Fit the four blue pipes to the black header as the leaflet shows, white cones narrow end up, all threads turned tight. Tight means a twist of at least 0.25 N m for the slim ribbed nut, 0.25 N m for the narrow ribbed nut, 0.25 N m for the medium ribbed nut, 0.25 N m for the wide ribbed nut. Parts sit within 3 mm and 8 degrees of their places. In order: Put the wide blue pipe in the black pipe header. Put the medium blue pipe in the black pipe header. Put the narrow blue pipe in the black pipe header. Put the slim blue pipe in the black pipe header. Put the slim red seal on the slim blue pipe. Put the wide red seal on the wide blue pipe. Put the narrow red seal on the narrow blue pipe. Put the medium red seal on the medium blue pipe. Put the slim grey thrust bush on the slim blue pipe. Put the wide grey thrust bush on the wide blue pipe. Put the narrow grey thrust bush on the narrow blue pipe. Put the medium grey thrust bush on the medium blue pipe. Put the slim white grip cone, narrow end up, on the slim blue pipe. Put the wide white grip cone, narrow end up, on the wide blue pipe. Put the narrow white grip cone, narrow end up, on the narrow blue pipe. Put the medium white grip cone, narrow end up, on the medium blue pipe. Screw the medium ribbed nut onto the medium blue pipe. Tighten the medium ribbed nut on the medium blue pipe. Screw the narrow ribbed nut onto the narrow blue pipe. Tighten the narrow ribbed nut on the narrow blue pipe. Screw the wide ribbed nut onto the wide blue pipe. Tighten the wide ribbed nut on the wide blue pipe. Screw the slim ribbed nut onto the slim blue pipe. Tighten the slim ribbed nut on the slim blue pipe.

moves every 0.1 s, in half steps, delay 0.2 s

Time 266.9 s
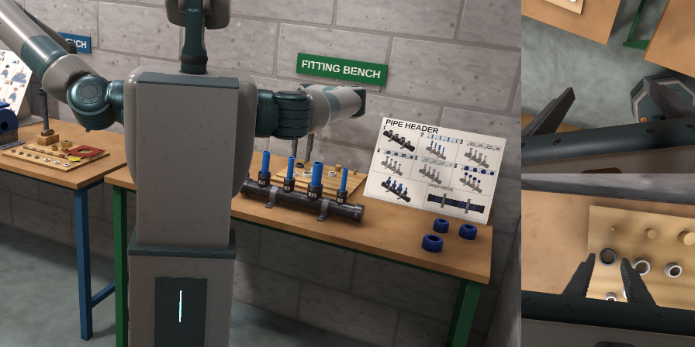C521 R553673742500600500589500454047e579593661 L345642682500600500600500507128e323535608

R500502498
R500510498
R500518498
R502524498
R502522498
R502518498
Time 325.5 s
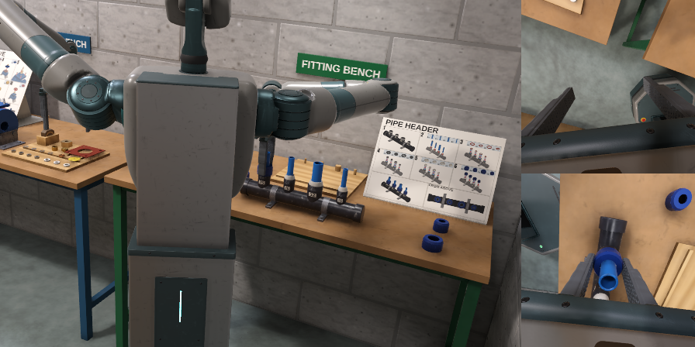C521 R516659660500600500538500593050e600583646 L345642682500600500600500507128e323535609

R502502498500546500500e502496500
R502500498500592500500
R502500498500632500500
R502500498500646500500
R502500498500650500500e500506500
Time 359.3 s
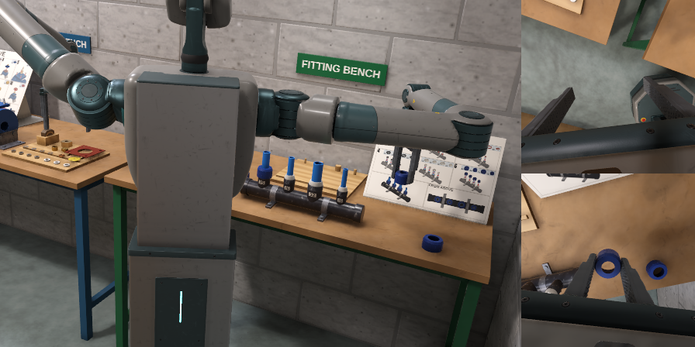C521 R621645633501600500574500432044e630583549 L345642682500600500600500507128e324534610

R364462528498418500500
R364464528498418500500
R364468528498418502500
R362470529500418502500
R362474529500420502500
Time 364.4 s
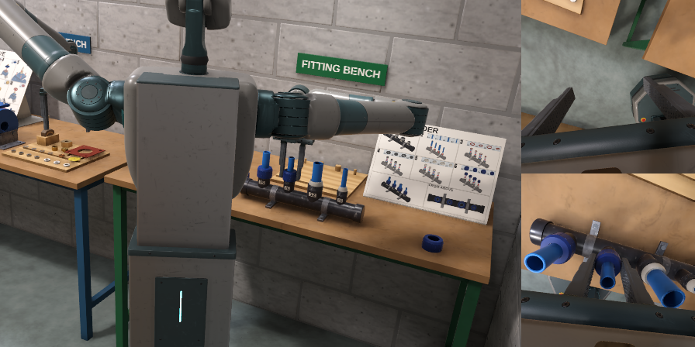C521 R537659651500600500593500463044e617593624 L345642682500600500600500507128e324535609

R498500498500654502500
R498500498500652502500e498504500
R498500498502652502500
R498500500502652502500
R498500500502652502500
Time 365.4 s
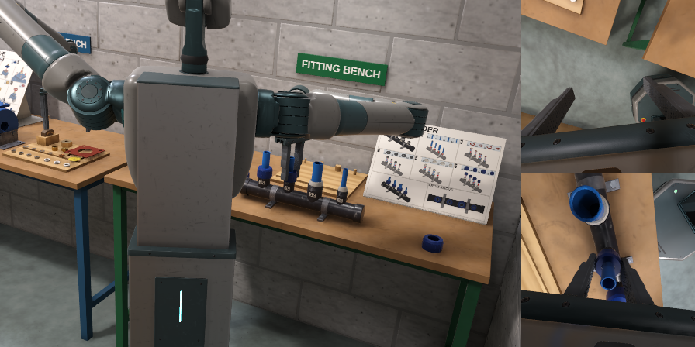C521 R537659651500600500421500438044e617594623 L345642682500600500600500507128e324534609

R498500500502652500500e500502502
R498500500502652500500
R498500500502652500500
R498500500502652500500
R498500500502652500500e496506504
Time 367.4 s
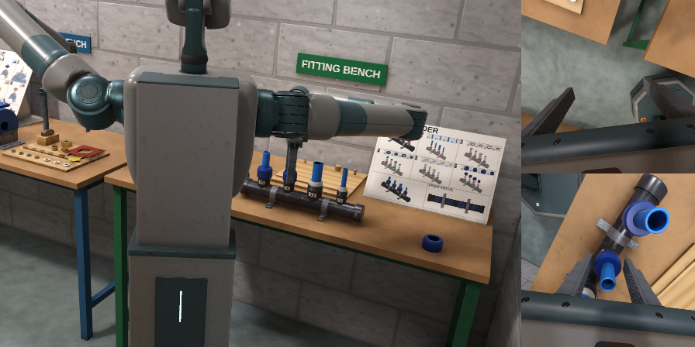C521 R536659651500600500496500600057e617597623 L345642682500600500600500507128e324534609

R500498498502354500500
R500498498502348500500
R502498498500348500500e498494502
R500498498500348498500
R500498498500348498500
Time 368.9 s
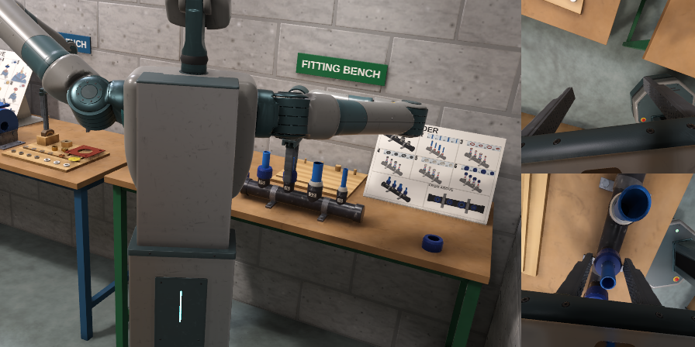C521 R537659651500600500483500401057e617594624 L345642682500600500600500507128e324534609

R500498498500348500500
R500498498500348500500e500494502
R500498498500348500500
R502498498500348500500
R502498498500358500460
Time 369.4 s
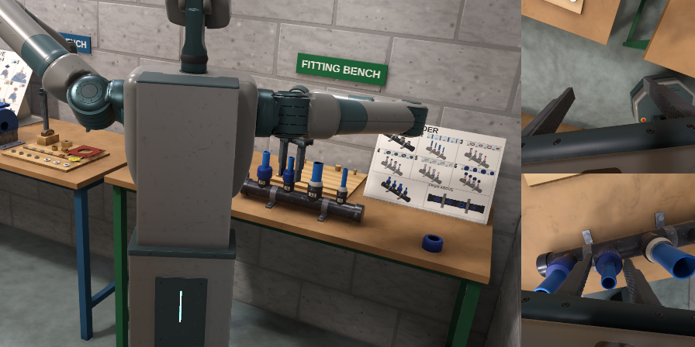C521 R536659651500600500577500437057e617594624 L345642682500600500600500507128e324534609

R502500498500398500460
R498500498502444500460
R498500498500478500490
R498500498500504500490
R498500498500550500490e498496504
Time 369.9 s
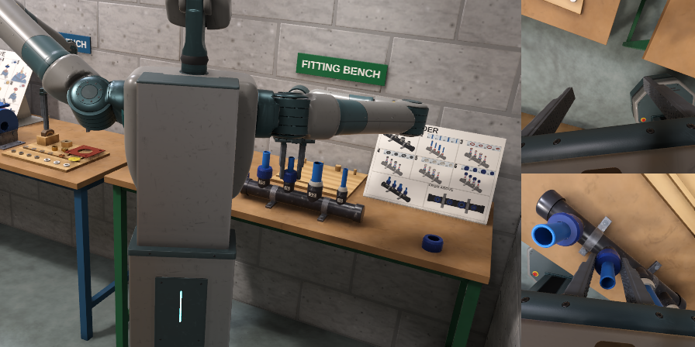C521 R537659651500600500599500516045e617593623 L345642682500600500600500507128e324534609

R498500498500596500500
R498500498500632500500
R498500498500648500500
R498500498500654500500
R498500498500656500500e500504502
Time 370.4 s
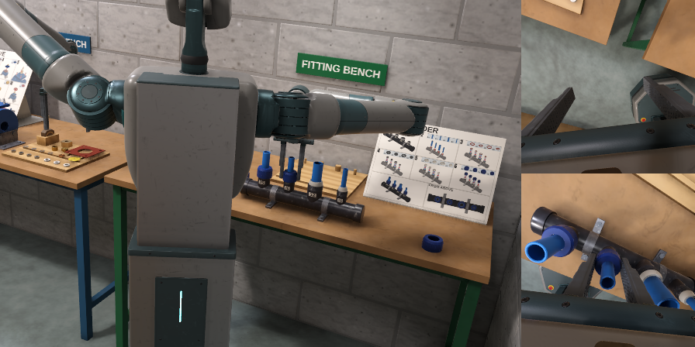C521 R537659651500600500598500479045e617593623 L345642682500600500600500507128e324534609

R498500498500656500500
R498500498500656500500
R498500498500654500500e500504502
R498500498500654500500
R498500498500654500500
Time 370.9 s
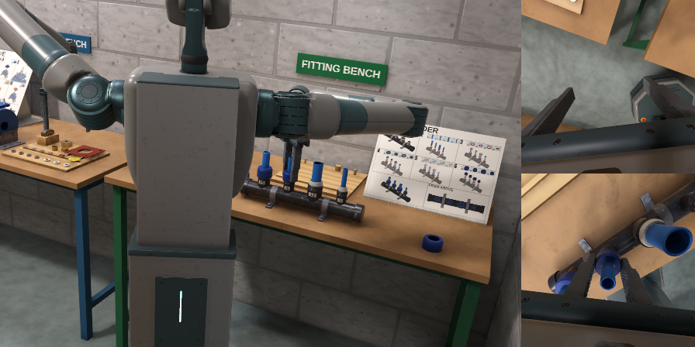C521 R537659651500600500520500402045e617594623 L345642682500600500600500507128e324534609

R498500498500654500500e498500504
R498500498500656500500
R498500498500656500500
R498500498500656500500
R498500498502654500500
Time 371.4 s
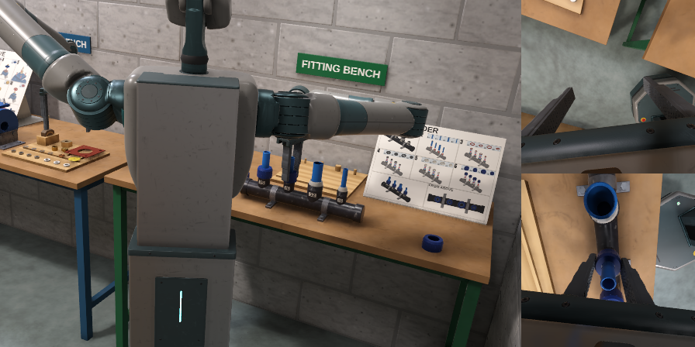C521 R537659651500600500432500427045e617594624 L345642682500600500600500507128e324534609

R498500498502654500500e500502502
R498500498502654500500
R498500498500654500500
R498500498500654500500
R498500498502654500500
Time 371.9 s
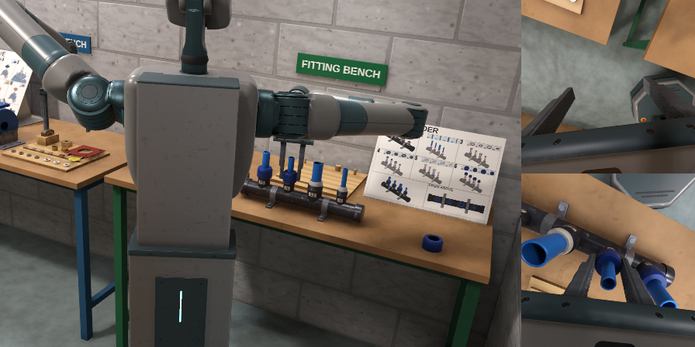C521 R537659651500600500403500523045e617595623 L345642682500600500600500507128e324534609

R498500498502656500500e500502502
R498500498502648500500
R498500498500608500500
R498500498500562500500
hold
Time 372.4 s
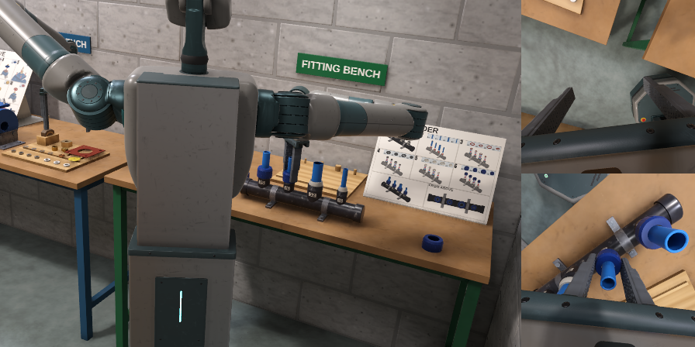C521 R537659651500600500472500596045e617596623 L345642682500600500600500507128e324534609

hold
hold
hold
R498500498502500500512
hold
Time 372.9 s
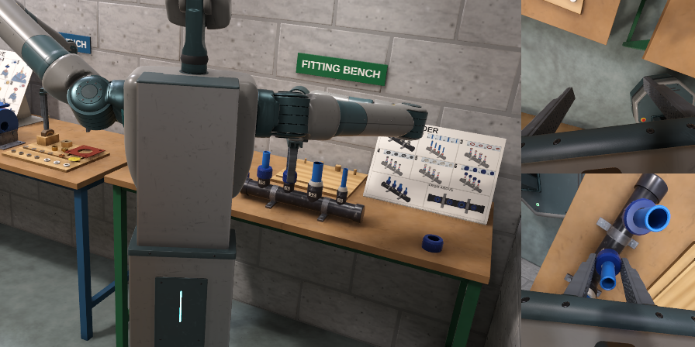C521 R537659651500600500499500600045e617596623 L345642682500600500600500507128e324534609

hold
R500498498
R500498498500476500500
R500498498500430500500
R500498498500388500500
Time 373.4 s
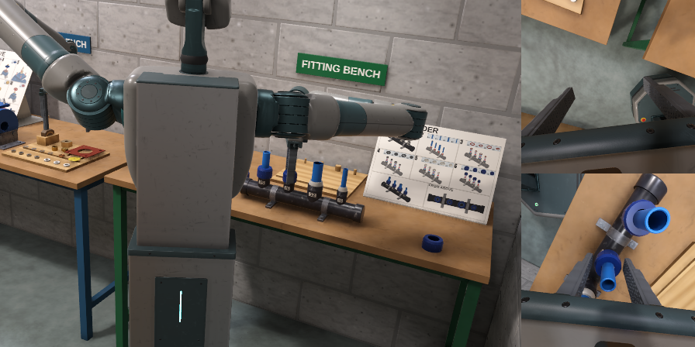C521 R536660651500600500498500600057e617596623 L345642682500600500600500507128e324534609

R500498498500362500500e502494500
R502498498500352500500
R502498500500348500500
R500498498500348500500
R500498498500348500500
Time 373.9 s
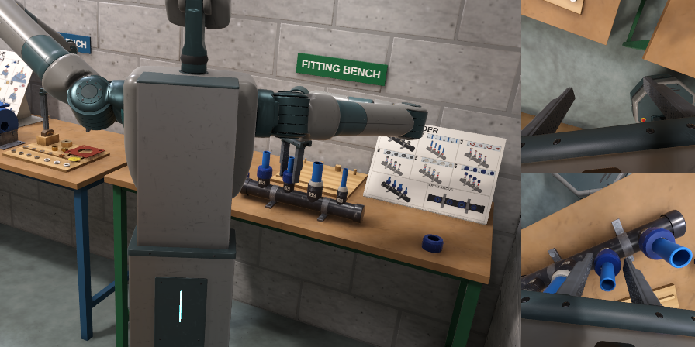C521 R536659651500600500435500576057e617596623 L345642682500600500600500507128e324534609

R500500498500348500500e496496504
R500500498500346500500
R500498498502346500500
R500498498502346500500
R500498498502348500500e498496502
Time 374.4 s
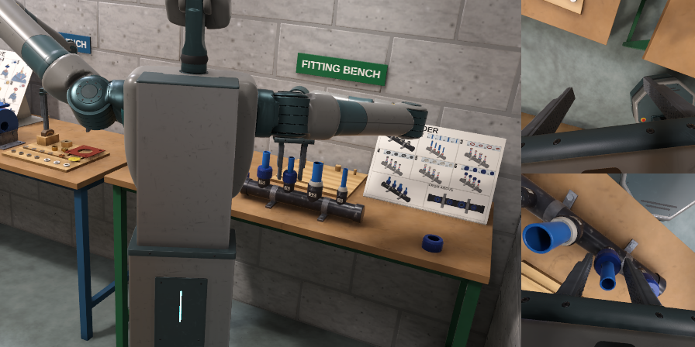C521 R537660651500600500404500471057e617595623 L345642682500600500600500507128e324534609

R500498498500348500500
R500498498500348500500
R500498498500348500500e496492504
R502500498500346500500
R502500498500346498500
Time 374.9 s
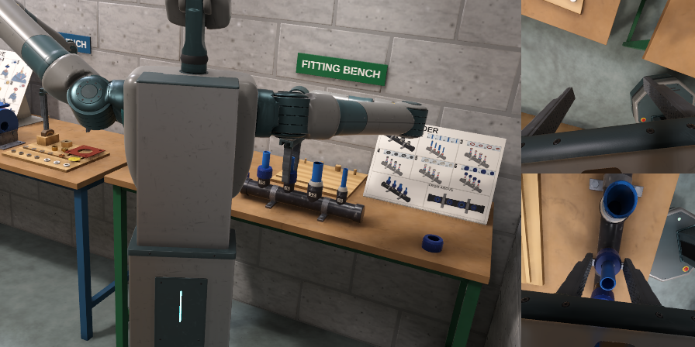C521 R536659651500600500468500405057e617595623 L345642682500600500600500507128e324534609

R502500498500346498500
R500498498500348500500
R500498498500348500500e498496502
R500498498500348500500
R500498498500348500500
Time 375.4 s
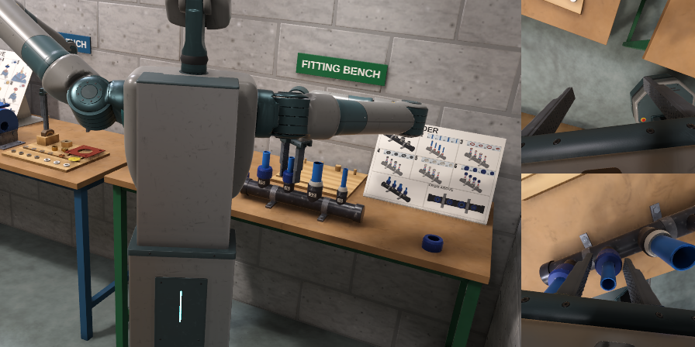C521 R537660651500600500567500426057e617594624 L345642682500600500600500507128e324534609

R500498498500368500460
R500498498500412500460
R500498500500456500460
R498498500502484500490
R498500500502516500490
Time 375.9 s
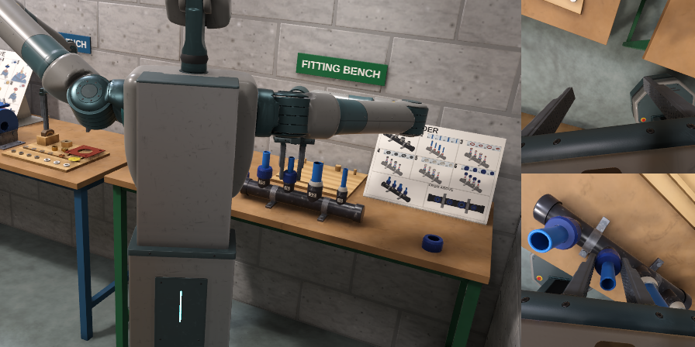C521 R537659651500600500599500514045e617594624 L345642682500600500600500507128e324534609

R498500500502564500490e498498504
R498500500500610500500
R498500500500638500500
R498500500500650500500
R498500500500654500500e498498504
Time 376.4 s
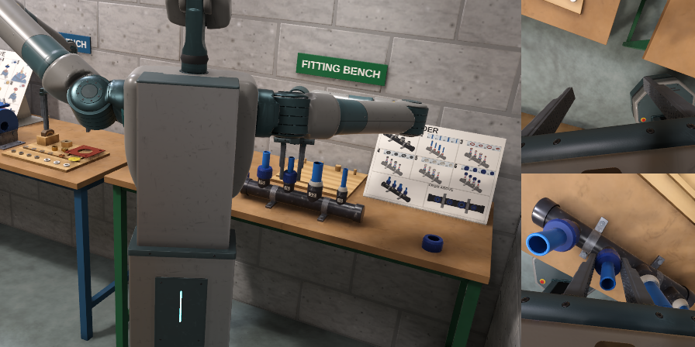C521 R537659651500600500600500492045e617593624 L345642682500600500600500507128e324534609

R498500500502656500500
R498500500502656500500
R498500500502656500500
R498500498502656502500
R498500498502654502500
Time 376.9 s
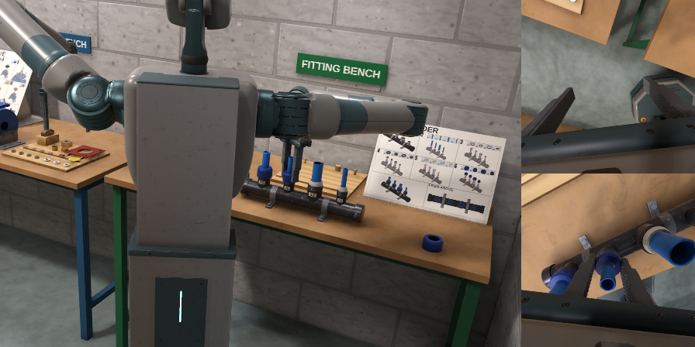C521 R537660651500600500544500410045e617594624 L345642682500600500600500507128e324534609

R498500498502654500500e500502502
R498500498502654500500
R498500498502656500500
R498500498502656500500
R498500498502654500500
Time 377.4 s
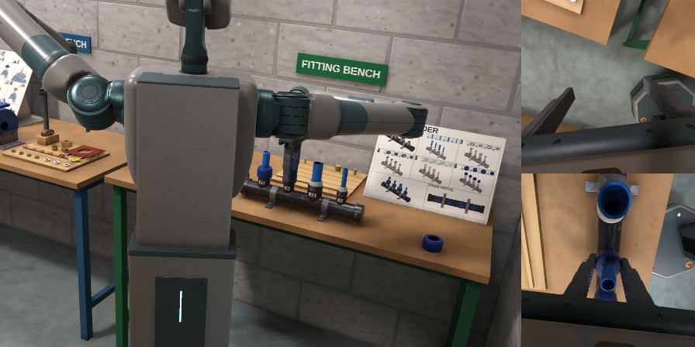C521 R537660651500600500444500417045e617595624 L345642682500600500600500507128e324534609

R498500498502654500500e500502502
R498500498502654500500
R498500498500654500500
R498500498500654500500
R498500498500656500500e500504502
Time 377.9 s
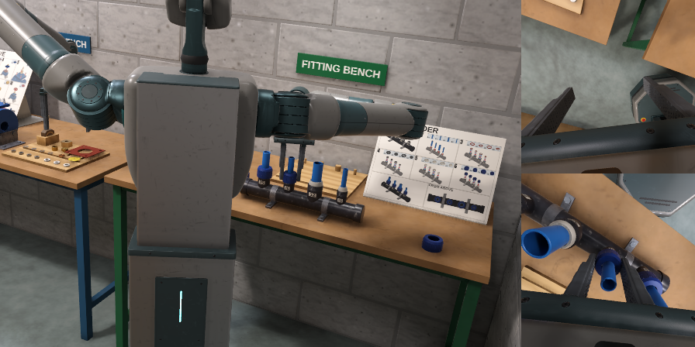C521 R537660651500600500400500509045e617595623 L345642682500600500600500507128e324534609

R498500498500656500500
R498500498500656500500
R498500498500636500500
R498500498500594500500
hold
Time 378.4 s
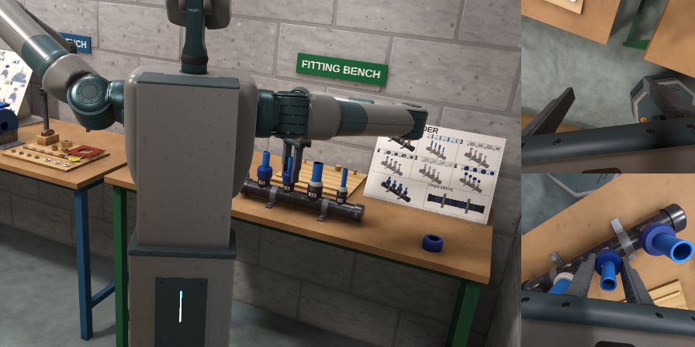C521 R537660651500600500459500591045e617596623 L345642682500600500600500507128e324534609

hold
hold
hold
R498498498500500500512
hold
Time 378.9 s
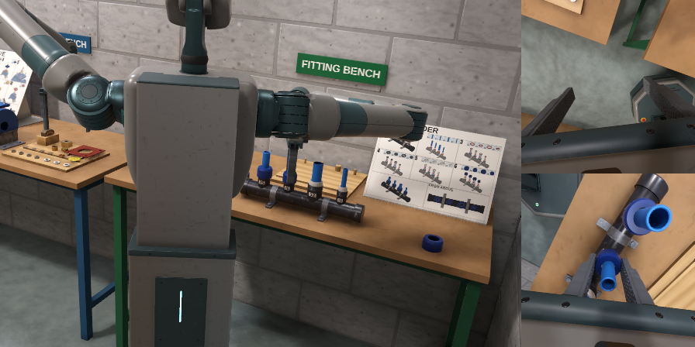C521 R537660651500600500499500600045e617597623 L345642682500600500600500507128e324534609

hold
hold
R500498498500498500500
R500500498500462500500
R500500498500416500500e500496502
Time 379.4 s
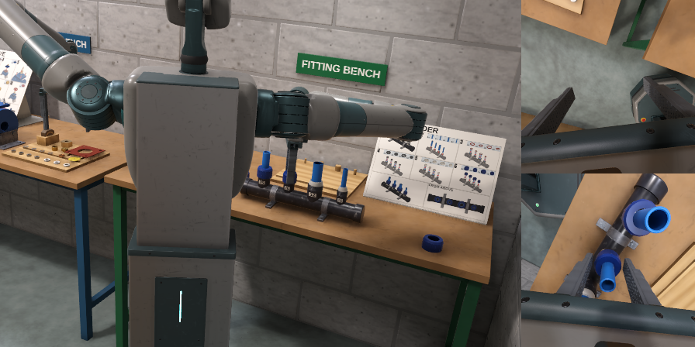C521 R537660651500600500499500600057e617597623 L345642682500600500600500507128e324534609

R500500498500378500500
R500498498502358500500
R500498498502350500500e498494502
R502498498500348500500
R502498498500348500500
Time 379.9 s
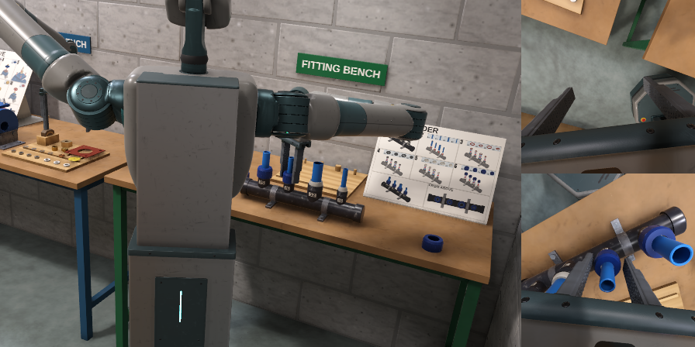C521 R536660651500600500438500579057e617597624 L345642682500600500600500507128e324534609

R502498500500348500500
R500498498500348500500e500494502
R500498498500346500500
R500498498500346500500
R500500498500346500500
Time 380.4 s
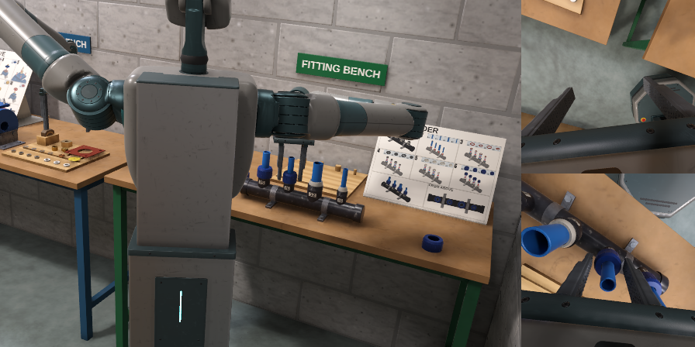C521 R537660651500600500401500486057e617596623 L345642682500600500600500507128e324534609

R500500498500348500500e500494502
R500498498500348500500
R500498498500348500500
R500498498500348500500
R500498498500348500500
